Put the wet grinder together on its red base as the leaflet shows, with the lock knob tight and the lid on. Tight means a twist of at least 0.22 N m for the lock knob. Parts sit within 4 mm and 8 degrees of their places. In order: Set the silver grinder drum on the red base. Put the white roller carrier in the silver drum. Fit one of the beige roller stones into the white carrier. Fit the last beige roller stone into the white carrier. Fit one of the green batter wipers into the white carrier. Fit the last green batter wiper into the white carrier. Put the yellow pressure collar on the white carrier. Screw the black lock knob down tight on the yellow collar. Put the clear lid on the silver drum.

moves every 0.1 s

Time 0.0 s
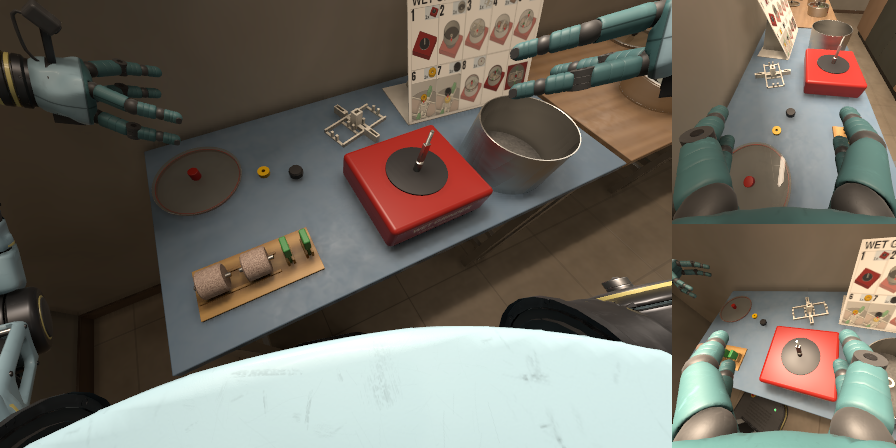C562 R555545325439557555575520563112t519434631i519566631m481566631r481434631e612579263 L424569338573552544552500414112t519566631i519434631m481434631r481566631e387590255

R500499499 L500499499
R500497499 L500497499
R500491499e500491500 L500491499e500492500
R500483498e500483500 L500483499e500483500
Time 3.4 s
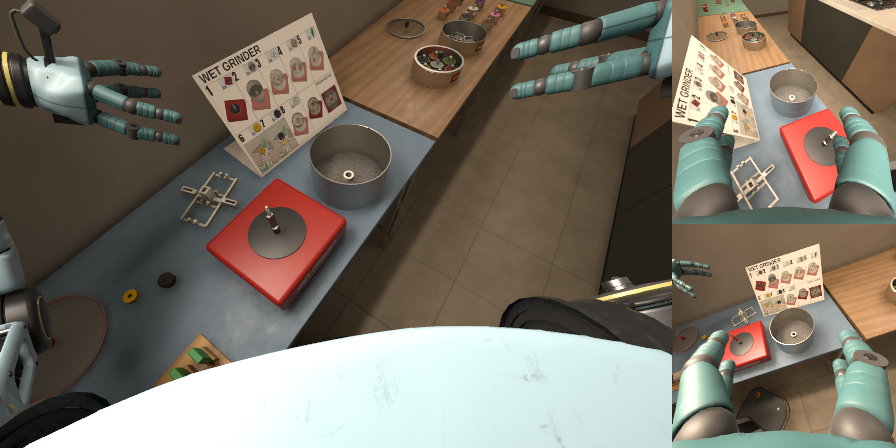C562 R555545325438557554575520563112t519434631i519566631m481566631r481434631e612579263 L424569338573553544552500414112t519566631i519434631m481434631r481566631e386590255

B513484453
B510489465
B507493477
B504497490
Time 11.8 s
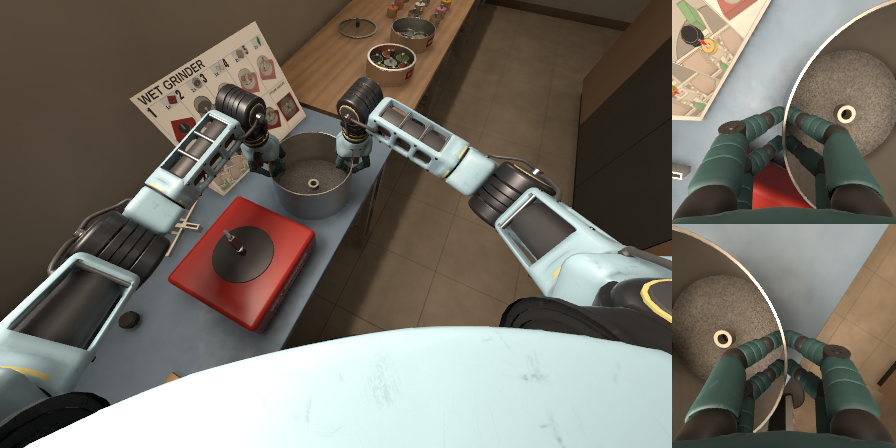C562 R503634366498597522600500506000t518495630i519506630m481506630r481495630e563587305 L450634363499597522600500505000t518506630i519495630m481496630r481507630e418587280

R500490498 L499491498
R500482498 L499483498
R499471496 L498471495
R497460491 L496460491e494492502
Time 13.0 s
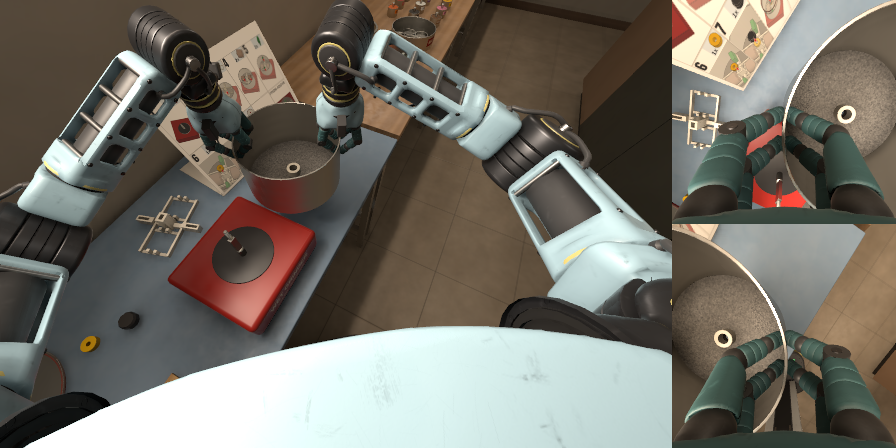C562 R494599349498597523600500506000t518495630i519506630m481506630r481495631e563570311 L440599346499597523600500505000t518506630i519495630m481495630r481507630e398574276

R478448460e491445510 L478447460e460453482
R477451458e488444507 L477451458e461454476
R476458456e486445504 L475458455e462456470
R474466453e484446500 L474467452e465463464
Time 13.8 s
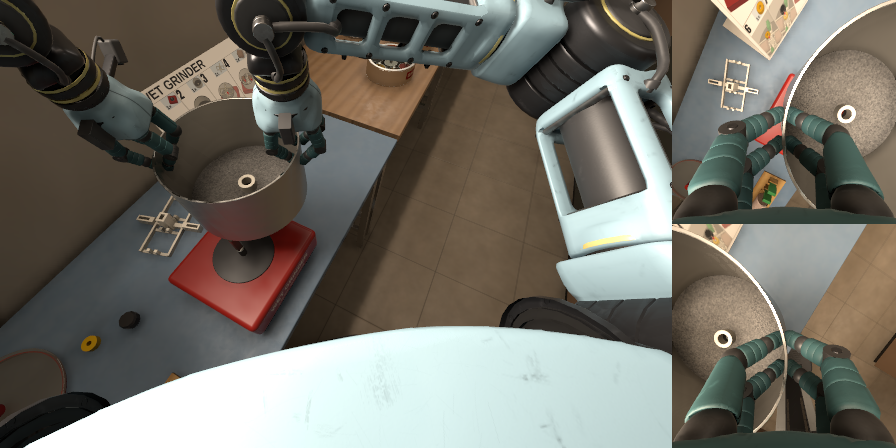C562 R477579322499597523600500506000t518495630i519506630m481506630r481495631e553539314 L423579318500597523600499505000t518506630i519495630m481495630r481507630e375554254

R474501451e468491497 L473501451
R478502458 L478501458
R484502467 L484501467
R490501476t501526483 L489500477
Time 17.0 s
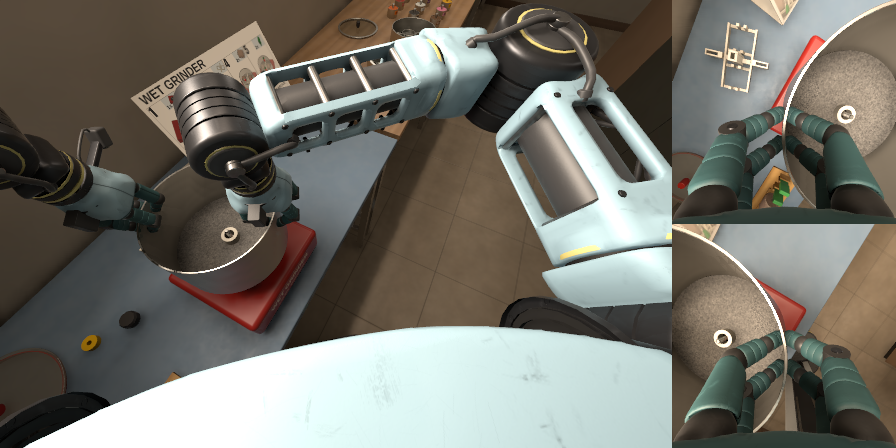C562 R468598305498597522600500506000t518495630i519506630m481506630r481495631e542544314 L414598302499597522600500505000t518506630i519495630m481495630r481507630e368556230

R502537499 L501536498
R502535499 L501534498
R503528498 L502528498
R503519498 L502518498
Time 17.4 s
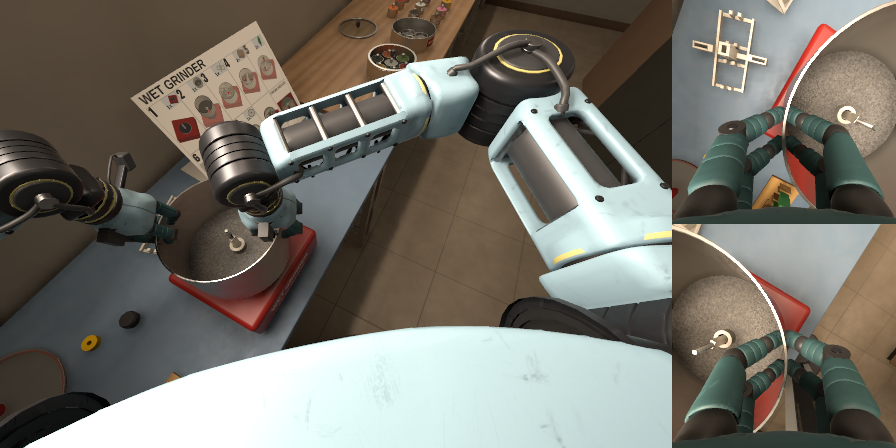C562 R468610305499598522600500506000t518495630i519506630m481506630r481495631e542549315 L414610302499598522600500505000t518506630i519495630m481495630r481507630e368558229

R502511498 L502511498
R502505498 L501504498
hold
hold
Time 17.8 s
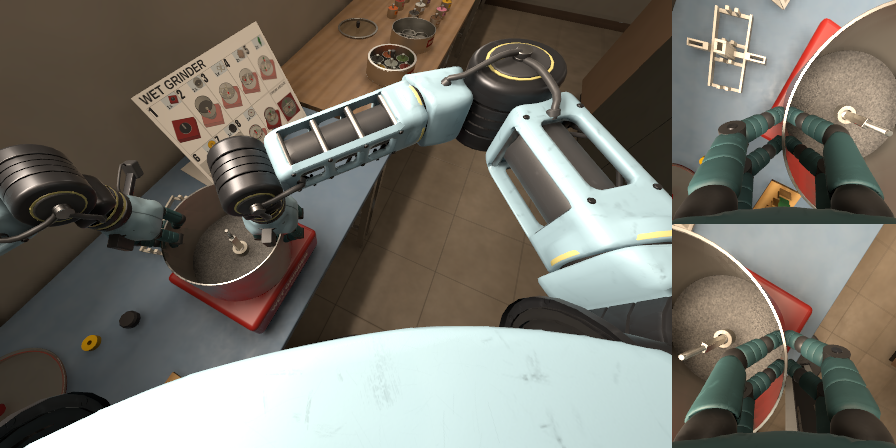C562 R468613305498597522600500506000t518495630i519506630m481506630r481495631e542551315 L414613302499597522600500505000t518506630i519495630m481495630r481507630e368559229

hold
R502501499t500514493i499479487m499478487r499522487 L501501499t500486493i500520487m500520488r500478487
R502500499t500500501i500501500m500500501r500501500 L501499499t500500501i500499500m500499500r500500501
R502494499t500498500i500502500m500502500r500498500 L500494500t500502500i500498500m500498500r500502500
R503485500t500496500i500504500m500504500r500496500 L498486502499501500500t500504500i500496500m500496500r500504500
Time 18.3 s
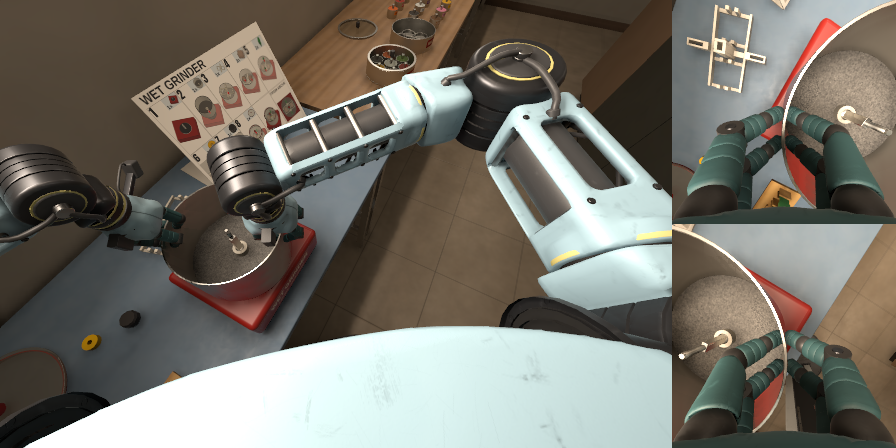C562 R468613305498597523600500506000t518493632i519508631m481508631r481493631e541551315 L414613302499597522600500505000t518508631i519493630m481493630r481509631e368559230

R509473502500500501500t500490499i500510500m500510499r500489499 L491474508498502500500t500510499i500489500m500489500r500510499
R518464504500500502500t500482499i500517500m500517500r500481499 L484465515497504501500t500525499i500477501m500476501r500524499
R533464508500500504500t500481498i500514500m500514500r500481498 L473464524496505502500t500535499i500467501m500467501r500539497
R547472513501499506500t500490499r500490499 L464470533496506502500t500546496i500461501m500461501r500543498
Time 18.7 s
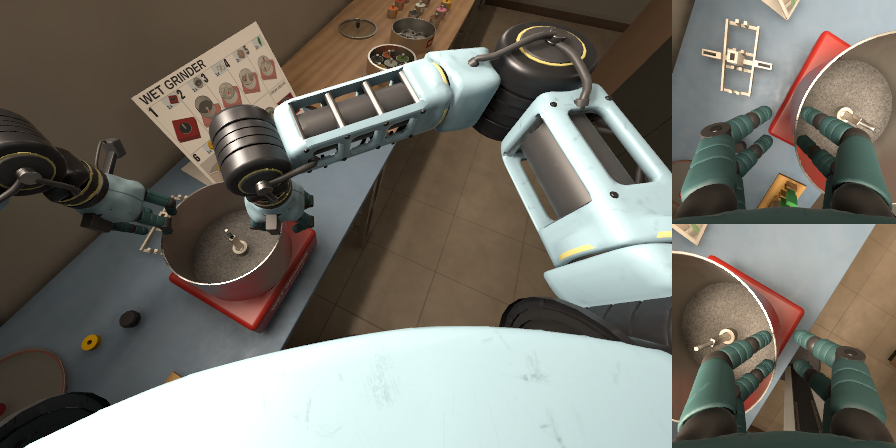C562 R472603307496597523600503506028t518476630i519521631m481521631r481478631e548546316 L409604306499598520600501502040t518531631i519475632m481474631r481529631e368558232

R559488517501499507500t500499500m500503500r500498500 L458486539495507502500t500530499i500465499m500465499r500533499
R564504519501499507500t500503501 L455503541494508502500t500516500i500476499r500518500e506504528
R562519517501500507500 L455521541492508502500m500488499
R555528515501500506500 L455534539491508501500
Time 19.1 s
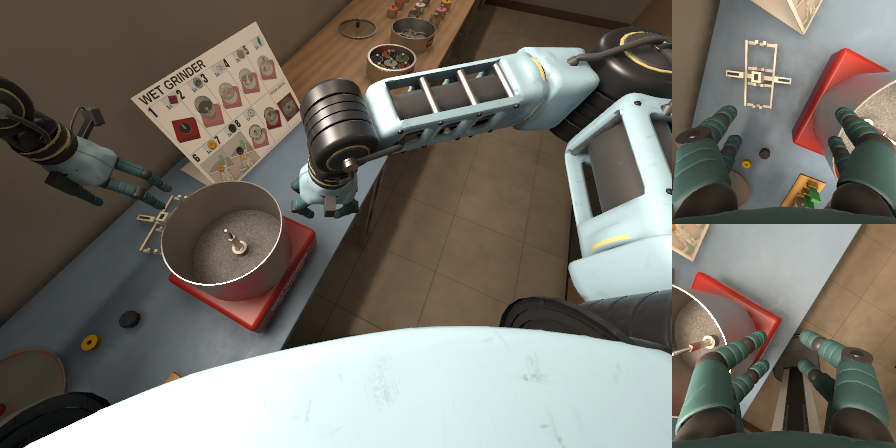C562 R490602313488596524599511507033t518475631i519524631m481524631r481475631e573548312 L394603319499599512600501493104t518561630i519441631m481441631r481561630e369559241

R542526510500500505500 L458544536491508501500t500499501m500498500r500500501
R529520506500499503500 L461549533491507501500
R516511503 L470555525493506501500
R508505501 L479559517495504501500
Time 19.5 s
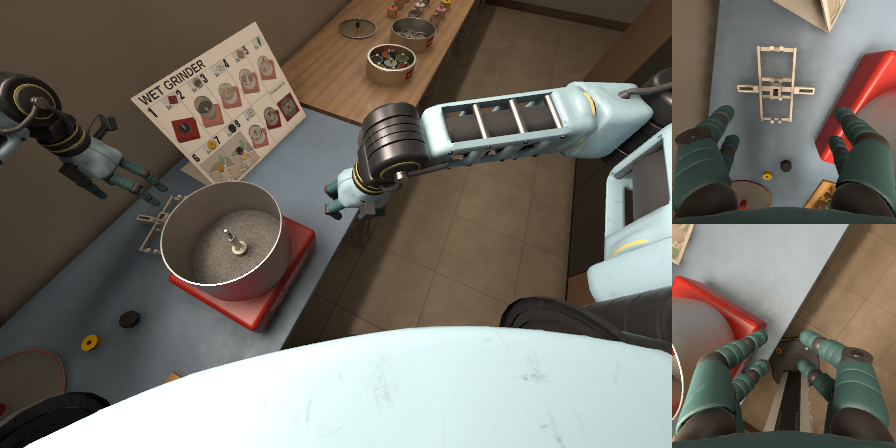C562 R501609316483596524598516508033t518476631i519524631m481524631r481476631e587553306 L382617330501600502599500485105t518560631i519440631m481440631r481561631e374564253

L488561509
L494558503
L498547500
L501534498
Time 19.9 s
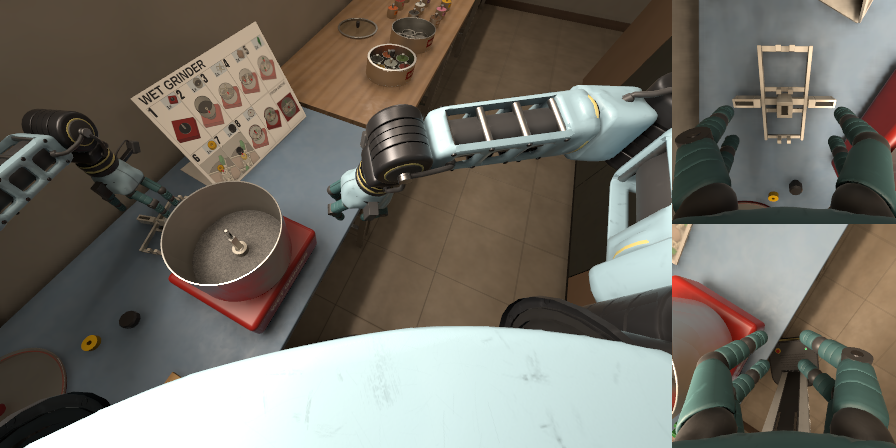C562 R502610316483596524598516508033t518476631i519524631m481524631r481476631e588553305 L379636332501600499599499483104t518560631i519440631m481439631r481561631e378570257

L501521498
L501513499
L501507499
L501504499
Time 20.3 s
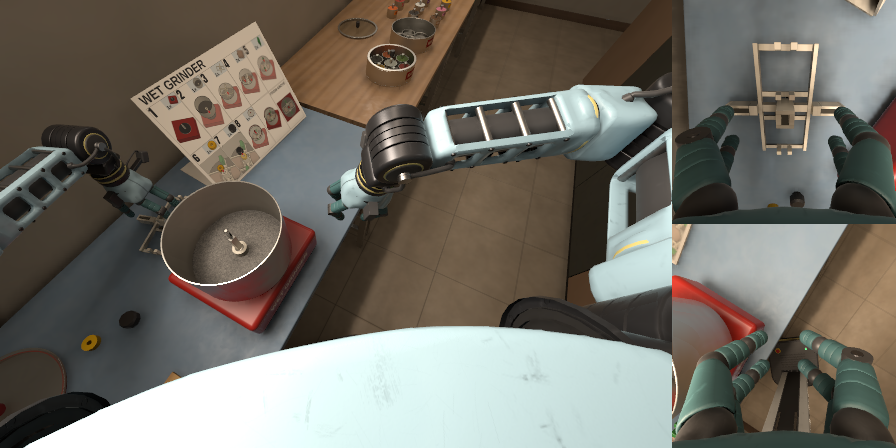C562 R502610316483596524598516508033t518476631i519524631m481524631r481476631e588553305 L379642333500600499599500483104t518560631i519440631m481439631r481561631e379572257

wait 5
R501500499
L501499499
hold
hold
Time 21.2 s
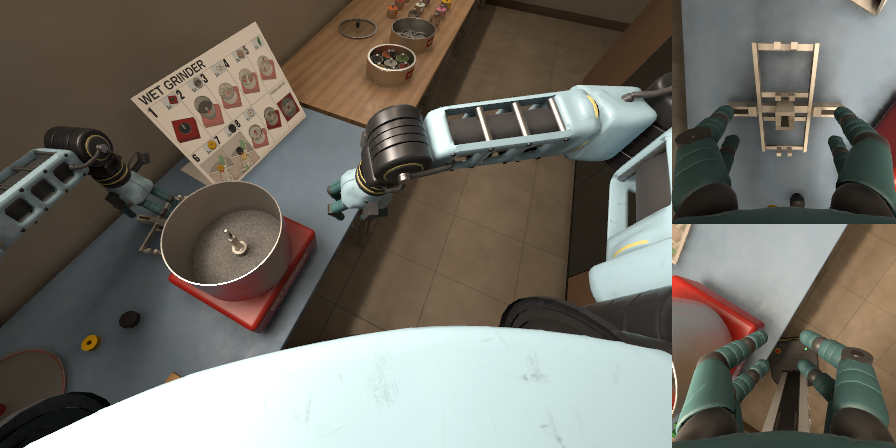C562 R502610316483596524598516508033t518476631i519524631m481524631r481476631e588553305 L379642332500600500599500483104t518560631i519440631m481439631r481561631e379572257

L501506499t500495500i500504500m500505500r500496500
L501512499
L501521499i500504500r500496500
L501525499501500500500t500497501i500505501m500505501r500495501
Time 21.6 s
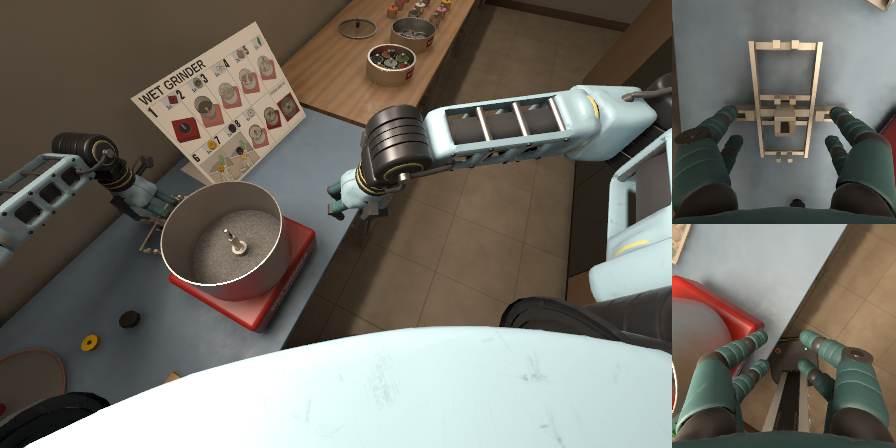C562 R502610316483596524598516508033t518476631i519524631m481524631r481476631e588553305 L379647333500600499599500483096t518555631i519444631m481444631r481557631e380573258

L501527499t500491501i500514502m500514502r500486502
L501526499t500497501i500504501m500504501r500496501
L501521499t500494500i500509501m500510501r500491501
L501516498t500505499i500493498m500493498r500506498
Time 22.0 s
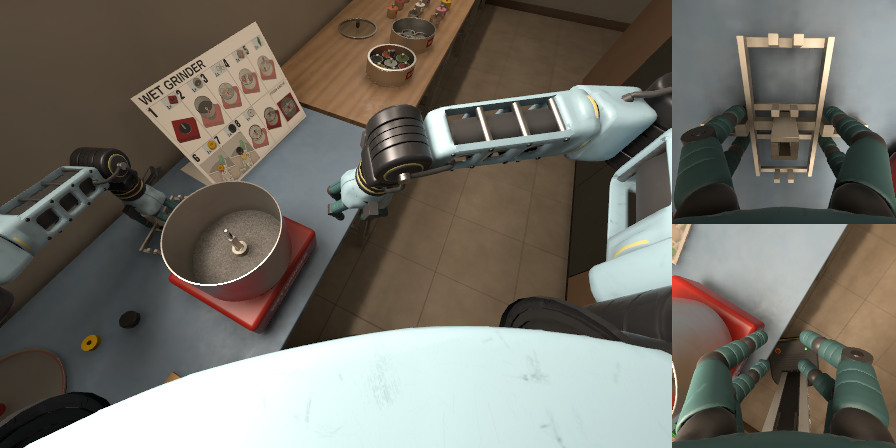C562 R502610316483596524598516508033t518476631i519524631m481524631r481476631e588553305 L379655333500600500599500483081t518549632i519452633m481452633r481549633e382577259

L501509499
Lt500506499i500492498m500492498r500507498
Li500496499r500504499
Li500499500m500498500r500502500
hold
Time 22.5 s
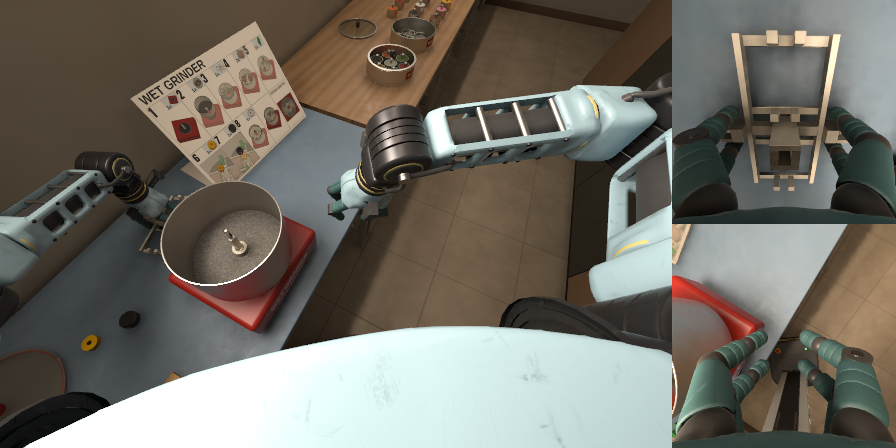C562 R502610316483596524598516508033t518476631i519524631m481524631r481476631e588553305 L379657333500600500599500483095t518556631i519445631m481444631r481556631e382578259

hold
Lt500495500i500505500m500506500r500495500
Lm500505500
Lt500495500m500505500
Lt500495500i500505500m500505500r500495500
Lt500495500i500505500m500505500r500495500
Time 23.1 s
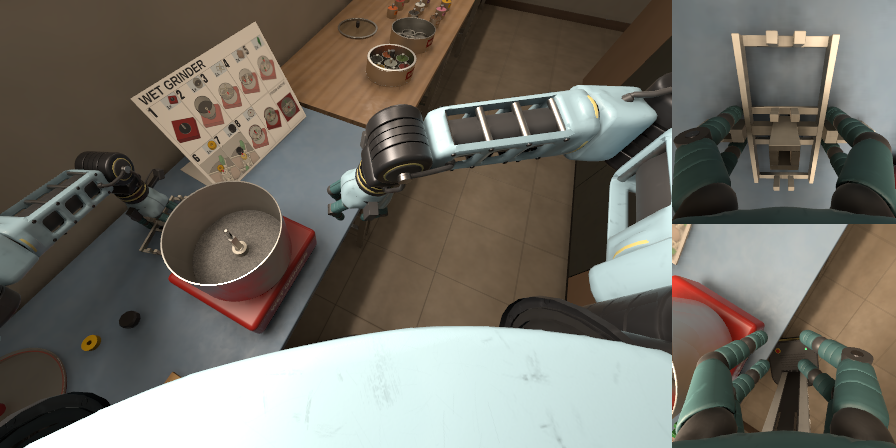C562 R502610316483596524598516508033t518476631i519524631m481524631r481476631e588553305 L379657333500600500599500483085t518551631i519449631m481449631r481552631e382578259

Lt500495500i500505500m500505500r500495500
Lt501500500i500501500m500501500r500495500
Lt500493501i500511501m500511501r500490501
Lt500480499i500531498m500531498r500470498
Lt500467495i500549489m500549489r500453490
L500496499t500465494i500552486m500552486r500449487
L500491499
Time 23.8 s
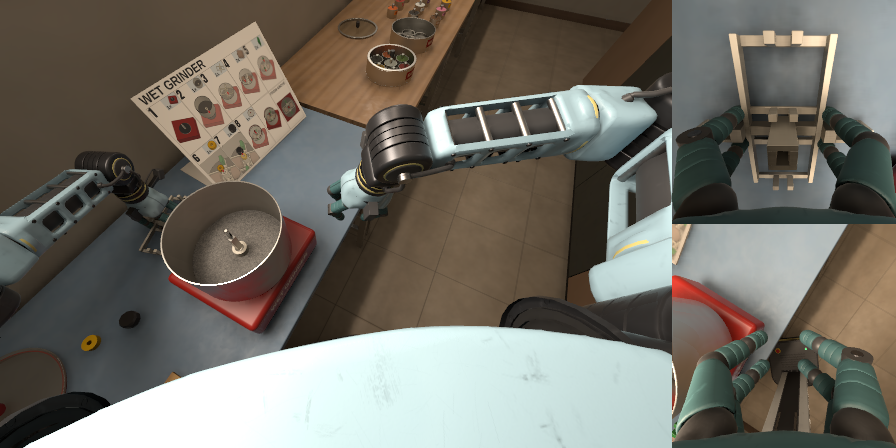C562 R502610316483596524598516508033t518476631i519524631m481524631r481476631e588553305 L379656333500600500599500483077t519546631i519452631m481453631r481546631e382578259

L500479499i500552486m500552486
L501463499
L501445498
L502431498
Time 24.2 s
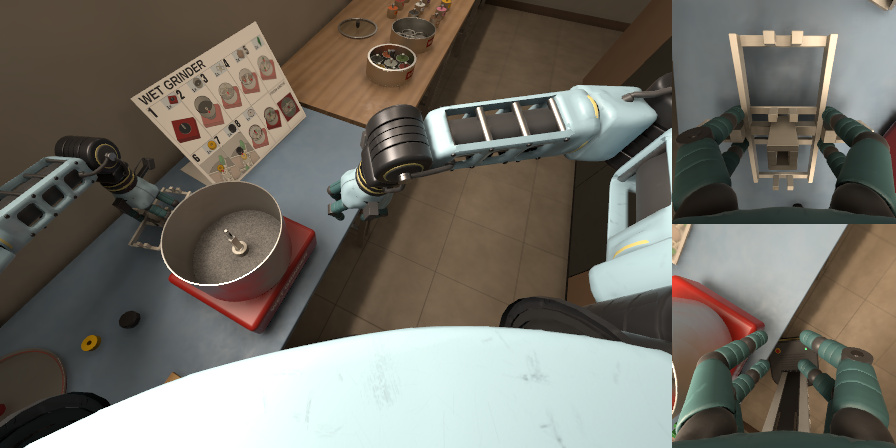C562 R502610316483596524598516508033t518476631i519524631m481524631r481476631e588553305 L379647333500600501599500483077t519546631i519452631m481453631r481546631e380574257

L504423497500501500500
L507421496500502500500
L513422493501503501500
L520424489503504502500
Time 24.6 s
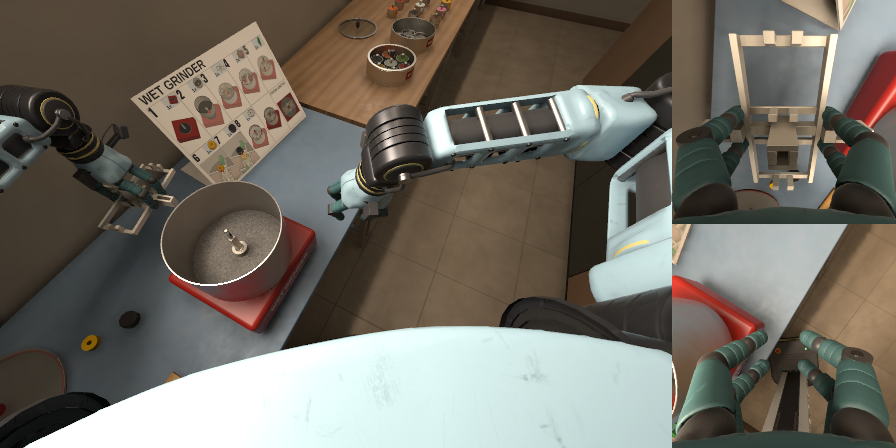C562 R502610316483596524598516508033t518476631i519524631m481524631r481476631e588553305 L381620332499600502598501481077t519546631i519452631m481453631r481546631e376566254

L528429485505506502500
L534435482507507503500
L542446478508508503500
L551460475507508502500
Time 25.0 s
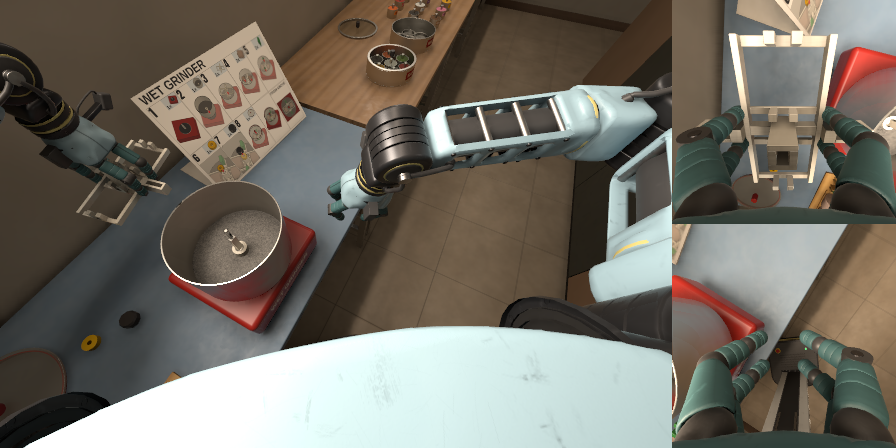C562 R502610316483596524598516508033t518476631i519524631m481524631r481476631e588553305 L392600326496599510596507474077t519546631i519452631m481453631r481546631e372560249

L560475471504508501500
L566487468501508500500
R501500500 L570495467497508498500e505499512
L571499466494508497500
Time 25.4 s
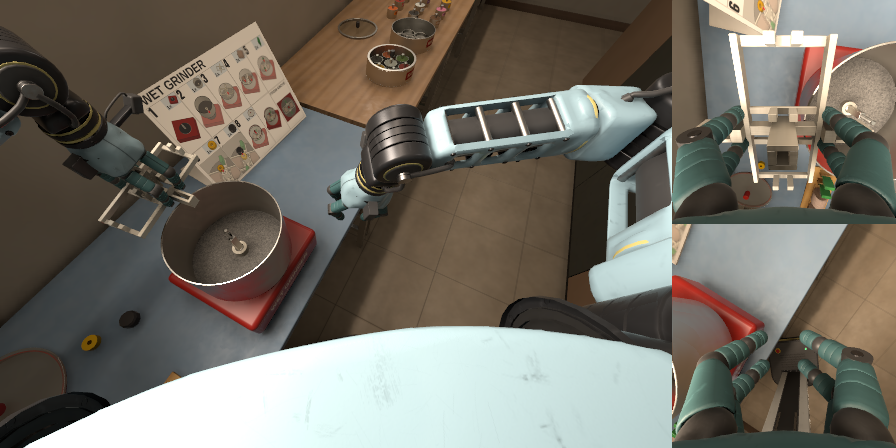C562 R502610316483596524598516508033t518476631i519524631m481524631r481476631e588553305 L413595317496599512594508466077t519546631i519452631m481453631r481546631e372559249

L570504467491508497500
L567511468490508497500
L559517472491507498500
L549523476493506498500
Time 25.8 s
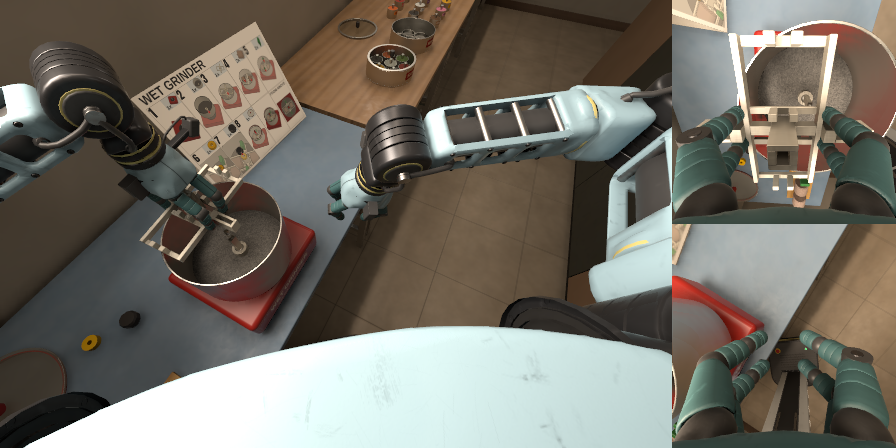C562 R502610316483596524598516508033t518476631i519524631m481524631r481476631e588553305 L431598309499600504591503459077t519546631i519452631m481453631r481546631e376561257

L536522482
L523518488498503499500
L512512493
L505508496
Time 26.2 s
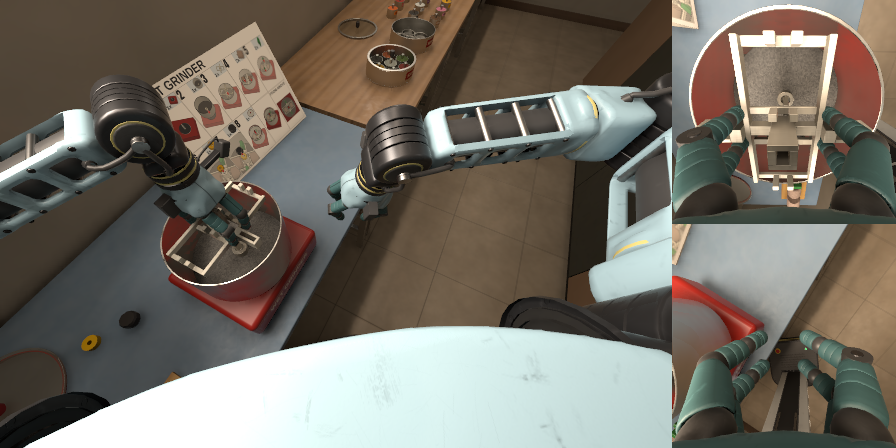C562 R502610316483596524598516508033t518476631i519524631m481524631r481476631e588553305 L440605304500600500589500455077t519546631i519452631m481453631r481546631e379564261

L502506498
hold
L500502499
L500501499
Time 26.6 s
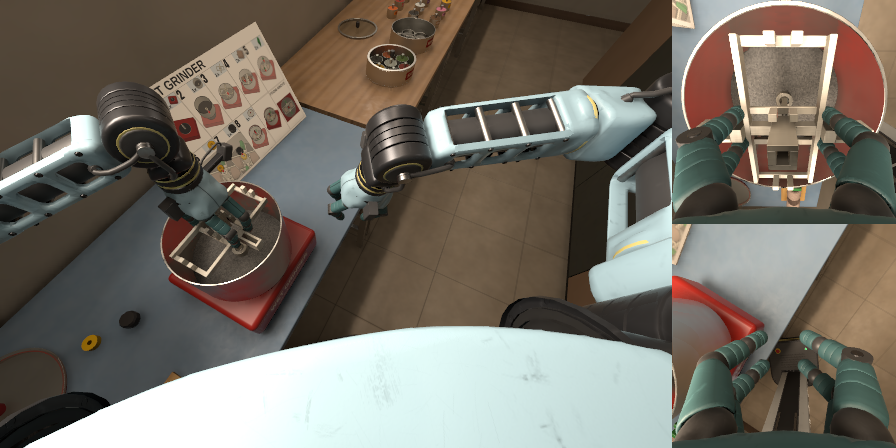C562 R502610316483596524598516508033t518476631i519524631m481524631r481476631e588553305 L441607304500600500589500455077t519546631i519452631m481453631r481546631e379565261

hold
hold
hold
L501503499499500500500
L502507499
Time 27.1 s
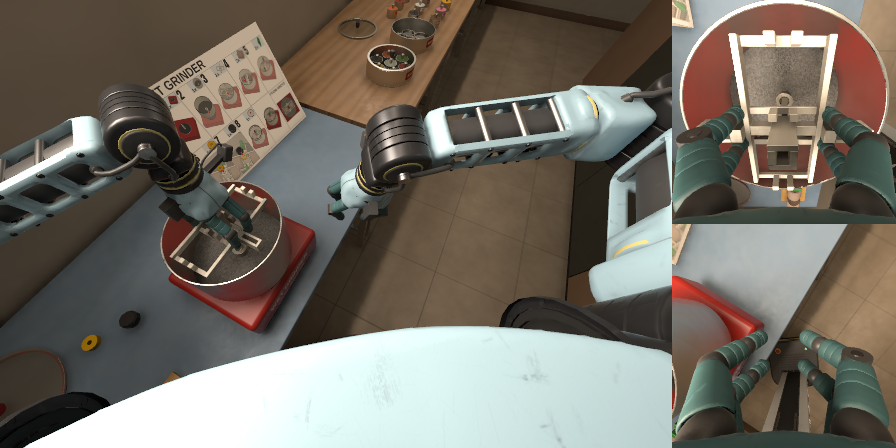C562 R502610316483596524598516508033t518476631i519524631m481524631r481476631e588553305 L441607304500600500589500455077t519546631i519452631m481453631r481546631e379565261

L502514499499501501500
L502519499
L501521498
L500519498500500500500
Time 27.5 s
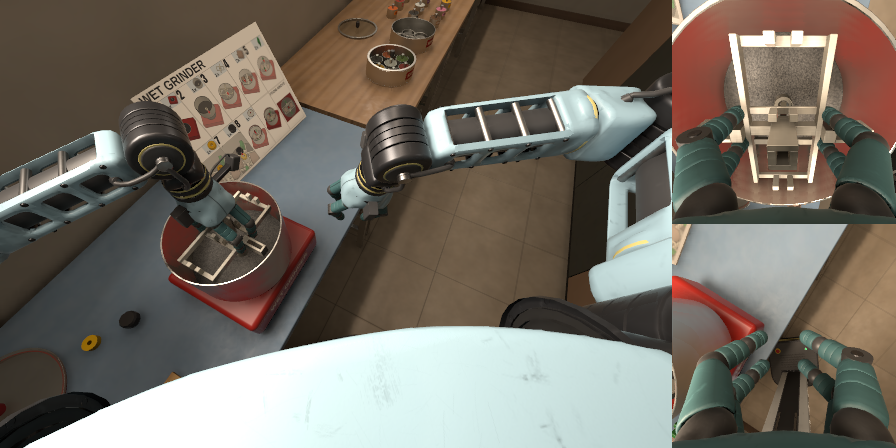C562 R502610316483596524598516508033t518476631i519524631m481524631r481476631e588553305 L441613304499600499589500454077t519546631i519452631m481453631r481546631e379567261

L500514498
L500509499
L501507499
L500506499
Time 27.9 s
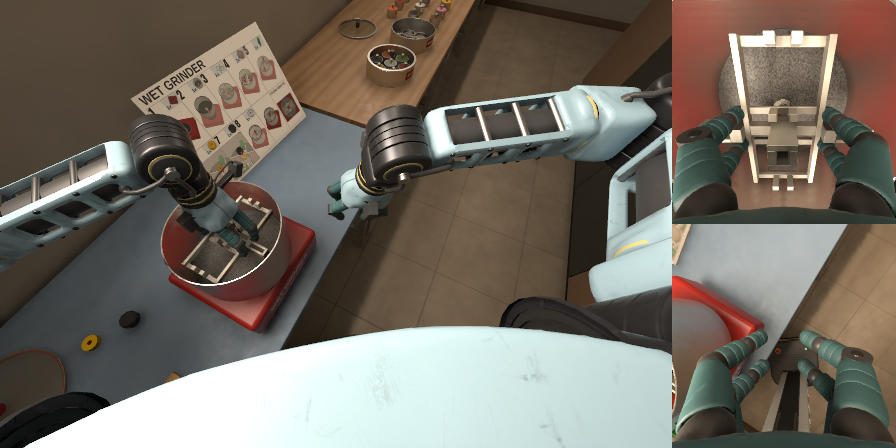C562 R502610316483596524598516508033t518476631i519524631m481524631r481476631e588553305 L441617304500600499589500454077t519546631i519452631m481453631r481546631e379569260

L500504499
hold
hold
hold
L501510499
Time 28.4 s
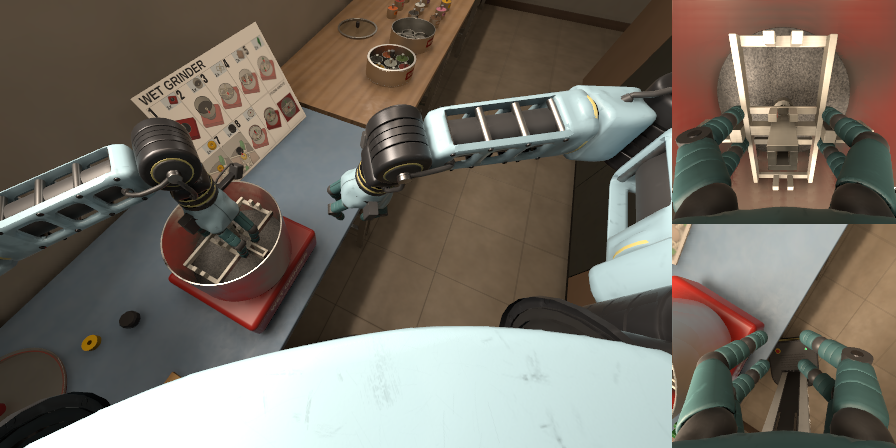C562 R502610316483596524598516508033t518476631i519524631m481524631r481476631e588553305 L441618304500600499589500454077t519546631i519452631m481453631r481546631e379569260

L501520499
L501527499501499500500
L500527498
L500521499
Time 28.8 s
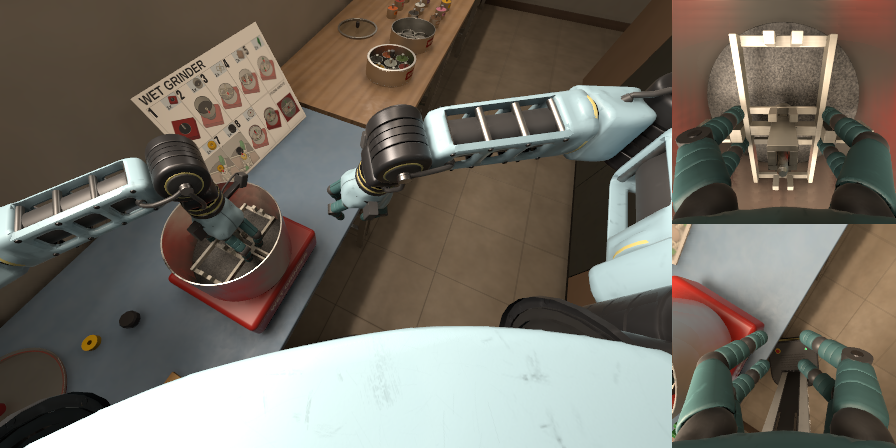C562 R502610316483596524598516508033t518476631i519524631m481524631r481476631e588553305 L441625304500600499589500455077t519546631i519452631m481453631r481546631e380572259

L500514499
L500507499
hold
hold
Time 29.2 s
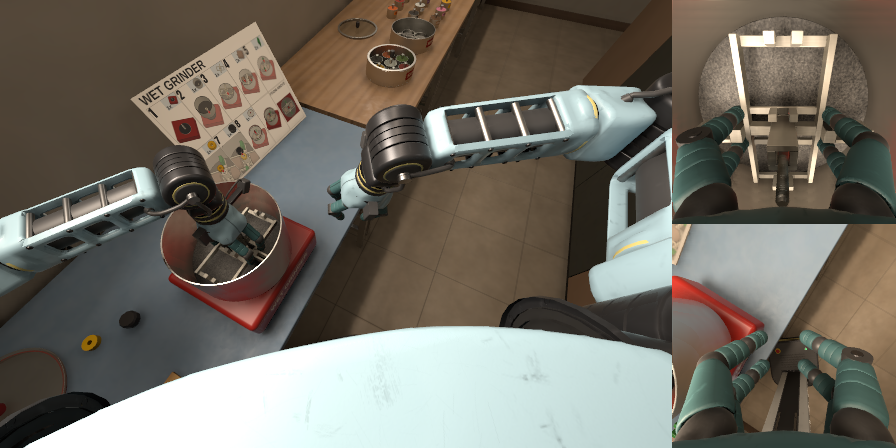C562 R502610316483596524598516508033t518476631i519524631m481524631r481476631e588553305 L441629304500600500589500455077t519546631i519452631m481453631r481546631e380573259

hold
L500501499
hold
R503499501t500499500i500501500m500501500r500499500 Lt500483499i500528498m500528498r500474498
R507499504 Lt500501500i500501500m500501500r500501500
R517498512501501499500 L500496499t500502500i500498500m500498500r500502500
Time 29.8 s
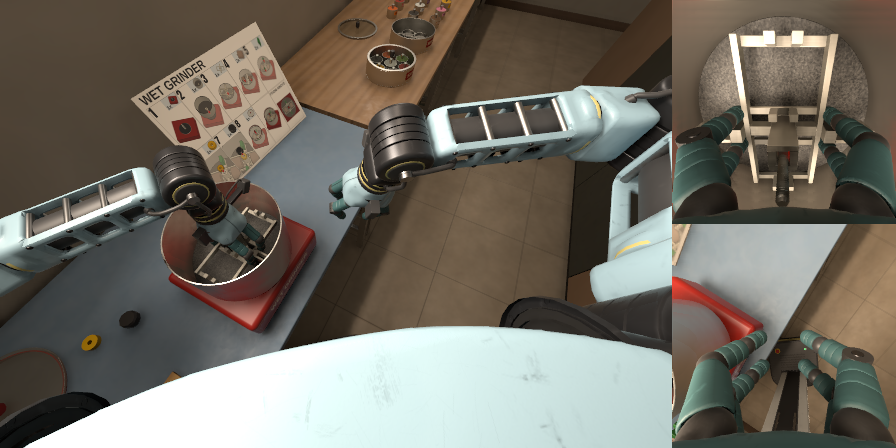C562 R503610317483596524598516508034t518475631i519525631m481525631r481475631e588553305 L441629304500600500589500455080t519547631i519451631m481451631r481548631e380573259

R530498521502502497500 L500489499t500504500i500496500m500496500r500504500
R543497531503502496500 L499477497500497500500t500509500i500492500m500492500r500508500
R553496538503502494500 L497463495500493499500t500509500i500491500m500491500r500508500
R557496541503502494500 L494453492501486499500t500505500i500496500m500496500r500505500
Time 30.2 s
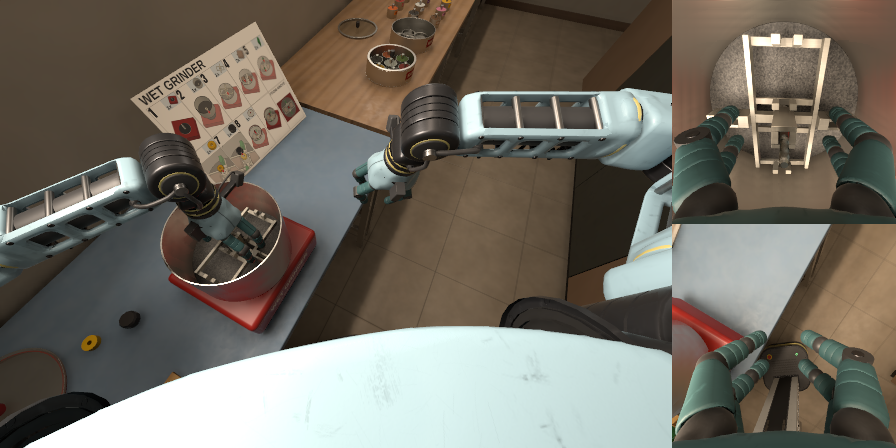C562 R514609326487596526599512506034t518475631i519525631m481525631r481475631e597553298 L441623303500600500590500457094t519555631i519445631m481445631r481554631e379571258

R556497540503502494500 L489447489501477499500
R547499534503502495500 L485445487501470499500t500499500
R534501525502501496500 L483445485501466499500i500501500
R521501515 L482446483501464499500
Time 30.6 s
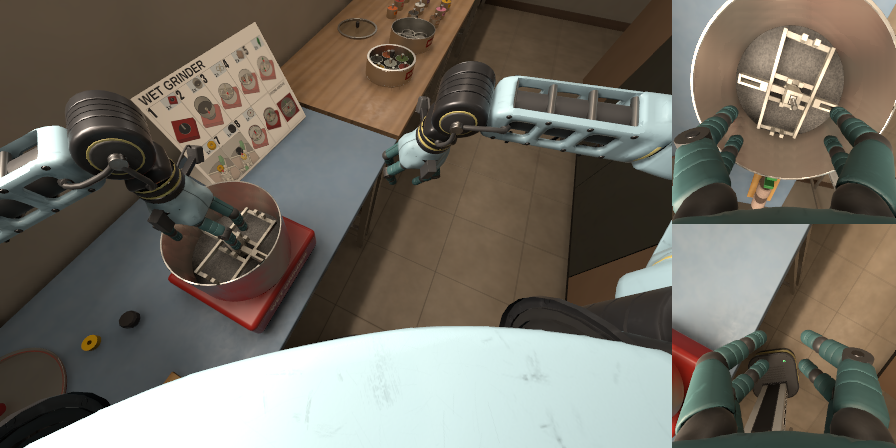C562 R531609338493596529600506505034t518475631i519525631m481525631r481475631e604553291 L436603300501600502599499490095t519556631i519444631m481444631r481555631e375564255

R510501507501501498500 L481446482501463499500e489475484
R504500502 L479450481501463499500
L476457478501463499500
Re500496500 L471467473500463499500
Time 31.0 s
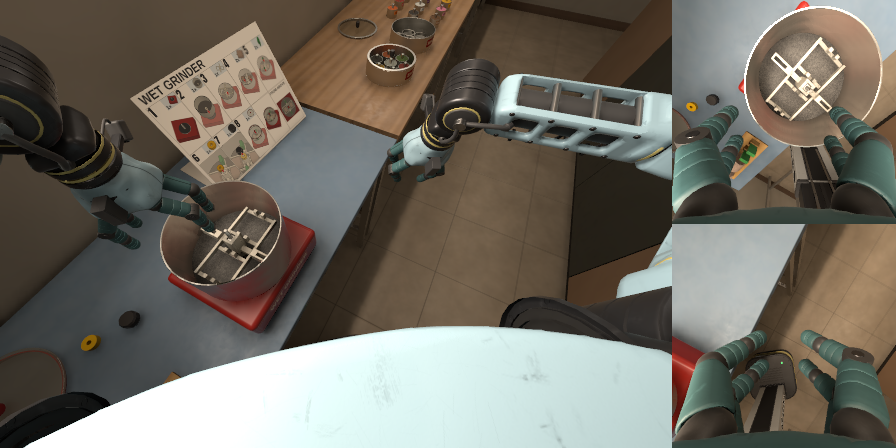C562 R533609340494595529600505504034t518475631i519525631m481525631r481475631e605553290 L429588294501600505595497530095t519556631i519444631m481444631r481555631e371557248

L464479468499462499500
L459490466499462499500
L456500466500462499500
L455510469500462499500
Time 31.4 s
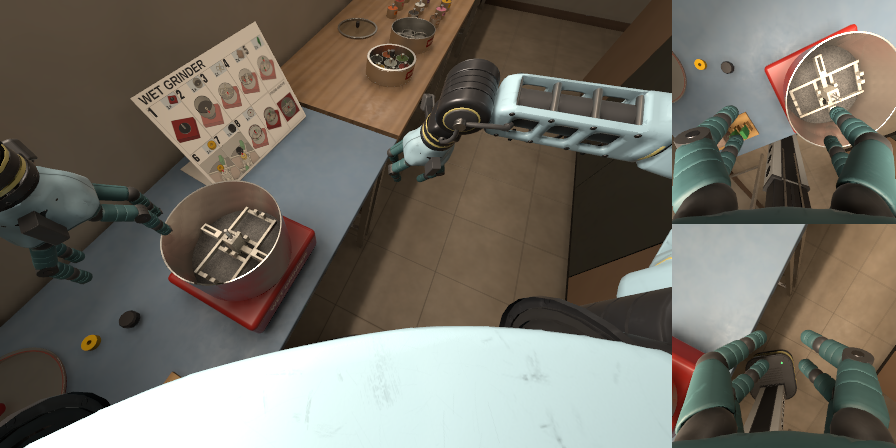C562 R533609340494595529600505504034t518475631i519525631m481525631r481475631e605552290 L416585284501600505574496567095t519556631i519444631m481444631r481555631e367552229

L454521475500461499500
L455532481500460499500
L456541484501460500500
L457546483501460500500
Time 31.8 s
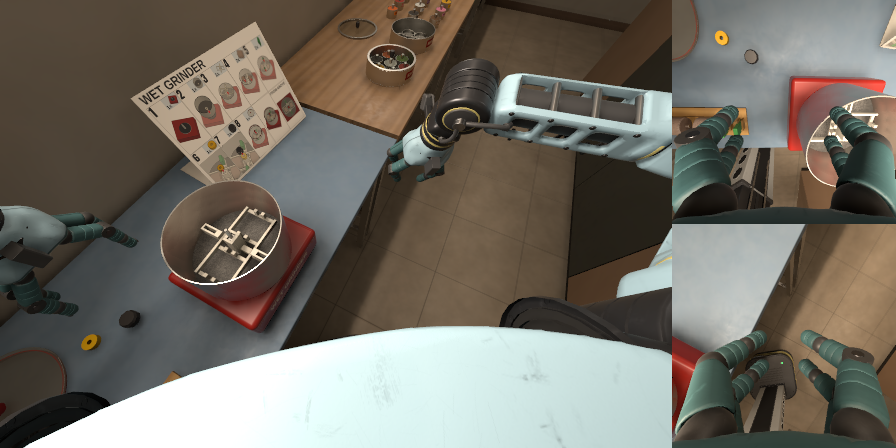C562 R533609340494595529600505504034t518475631i519525631m481525631r481475631e605552290 L402595278500600506538495592095t519556631i519444631m481444631r481555631e369547207

L459548480501460500500e516486457
L462549475502460500500e518486462
L466549470502460500500e518488465
L470549466502460500500e518486469
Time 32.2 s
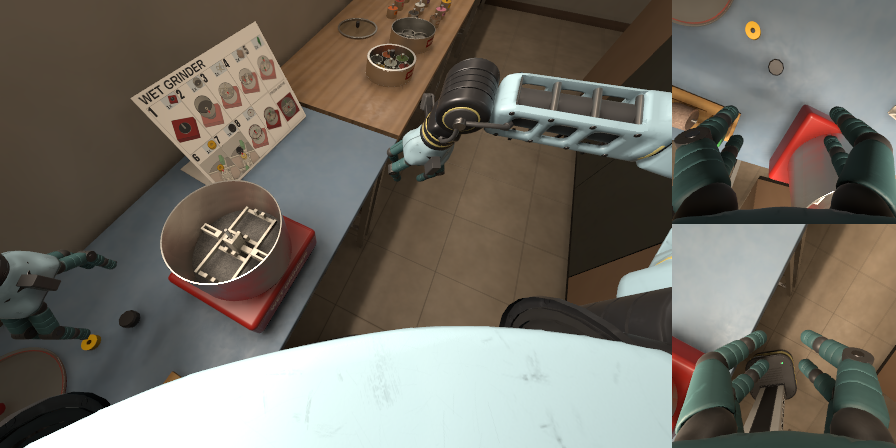C562 R533609340494595529600505504034t518475631i519525631m481525631r481475631e605552290 L389611270498600507494493600095t519556631i519444631m481444631r481555631e375543194

L475549463501460500500
L481548462501462500500
L487545462501464500500
L492539467501470500500
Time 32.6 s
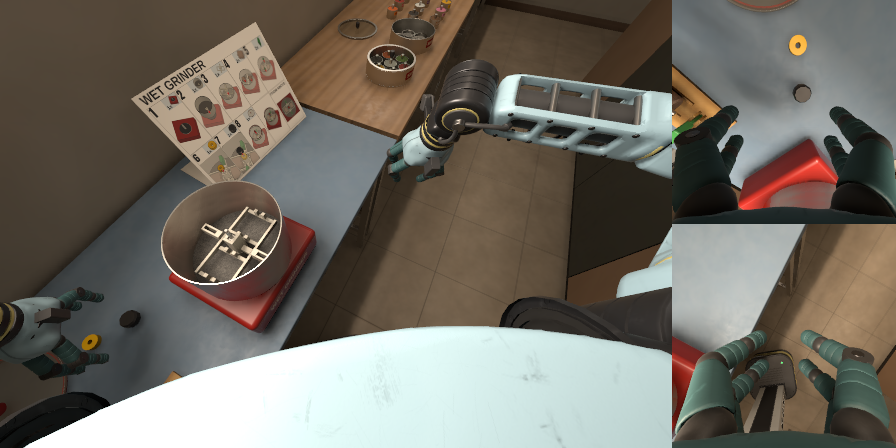C562 R533609340494595529600505504034t518475631i519525631m481525631r481475631e605552291 L383626260496600507458492590095t519556631i519444631m481444631r481555631e380539187

L496530475501478500500
L499520484500486500500
L500510491500493500500
hold
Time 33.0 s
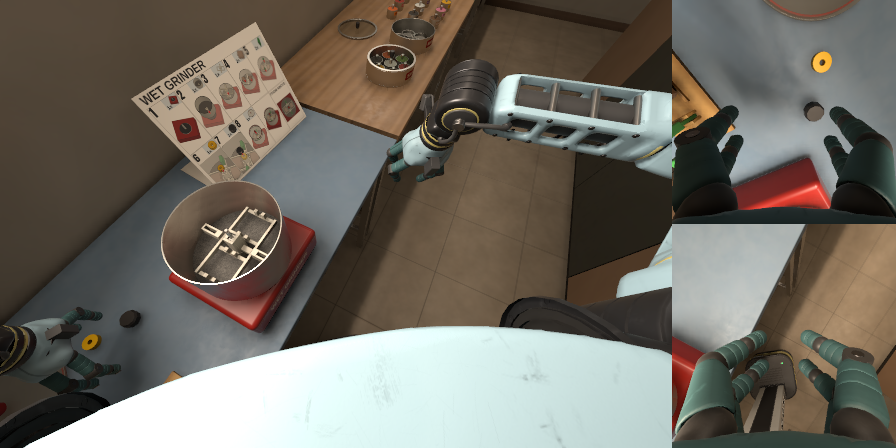C562 R533609340494595529600505504034t518475631i519525631m481525631r481475631e605552291 L382634253495600506440492579095t519556631i519444631m481444631r481555631e381537186

hold
hold
B500500501
B498499508
B495496522
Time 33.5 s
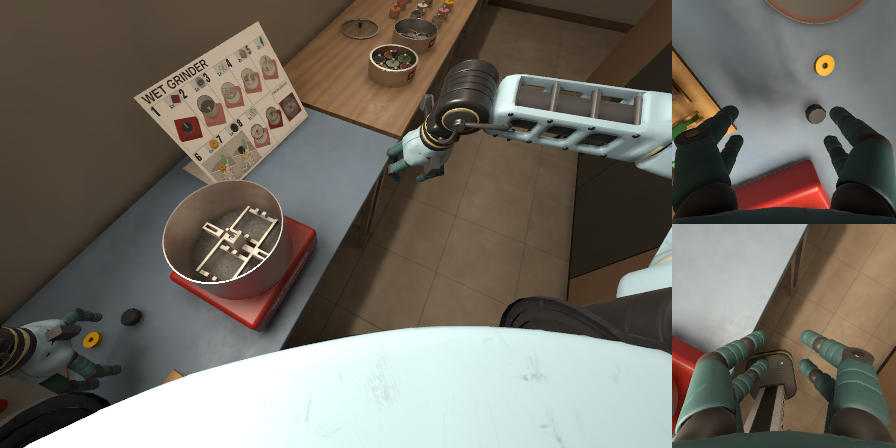C562 R533609340494595529600505504034t518475631i519525631m481525631r481475631e605552289 L382634253495600506440492579095t519556631i519444631m481444631r481555631e381537186

B492492538
B489490552
B486488562
B485486569
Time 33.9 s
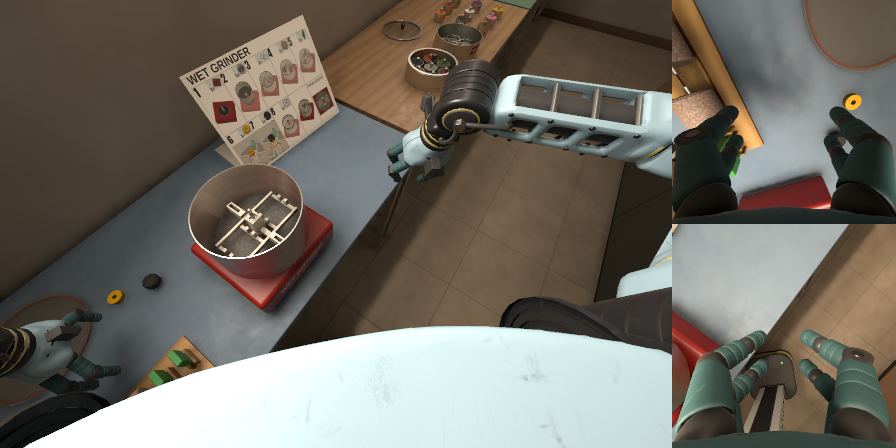C562 R533609340494595529600505504034t518475631i519525631m481525631r481475631e605552290 L382634253495600506440492579095t519556631i519444631m481444631r481555631e381537185

B485485571
B485486570
B486488565
B488489557
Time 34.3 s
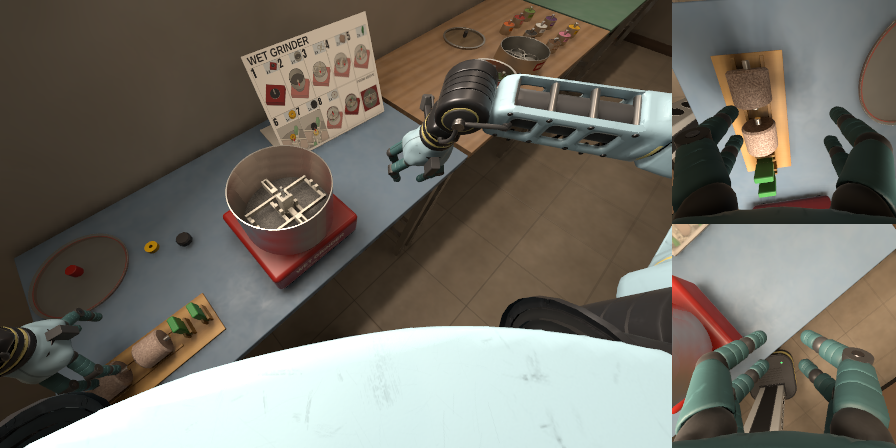C562 R533609340494595529600505504034t518475631i519525631m481525631r481475631e605552289 L382634253495600506440492579095t519556631i519444631m481444631r481555631e379537189

B491491545
B494494530
B497498514
hold
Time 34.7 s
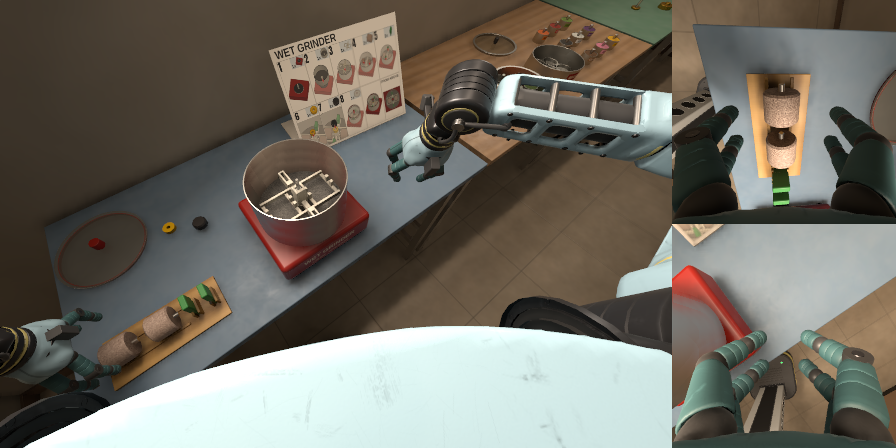C562 R533609340494595529600505504034t518475631i519525631m481525631r481475631e604552291 L382634253495600507440492579095t519556631i519444631m481444631r481555631e380537186

hold
hold
hold
hold
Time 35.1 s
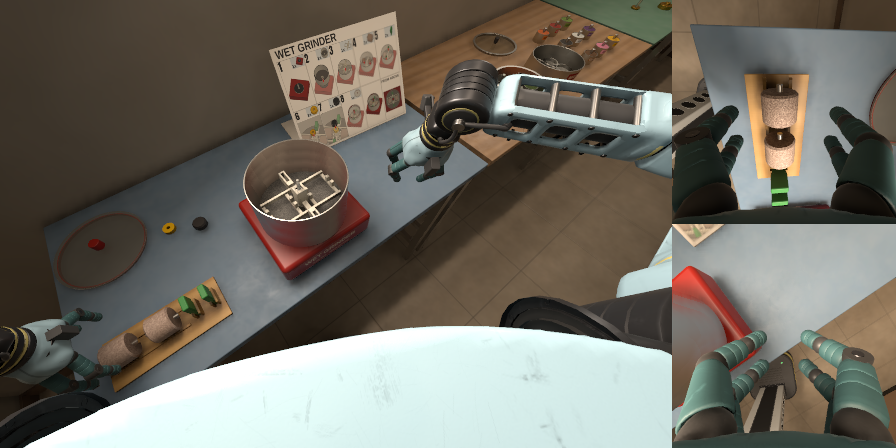C562 R533609340494595529600505504034t518475631i519525631m481525631r481475631e605552291 L382634253495600506440492579095t519556631i519444631m481444631r481555631e381537186

hold
hold
hold
L500506498t500490500i500509500m500509500r500491500
